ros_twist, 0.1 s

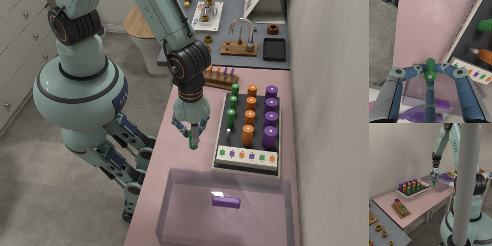R 375 -251 138, -1 -1 -100, 98 -17 -1, 18, tips 0 -17 145, 14 8 146, -15 8 146. Base. Camera 499 -810 814, -17 65 -74, 98 18 -7

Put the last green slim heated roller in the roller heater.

twist: {linear: {x: 0.187, y: 0.137, z: 0.078}, angular: {x: 0.00, y: 0.00, z: 0.00}}
gripper: {position: 0.003}
thumb: {thumb_x: 0.000, thumb_y: 0.000, thumb_z: 0.000}
index: {index_x: 0.000, index_y: 0.000, index_z: 0.000}
middle: {middle_x: 0.000, middle_y: 0.000, middle_z: 0.000}
cmd_vel: {linear: {x: 0.000, y: 0.000}, angular: {z: 0.00}}
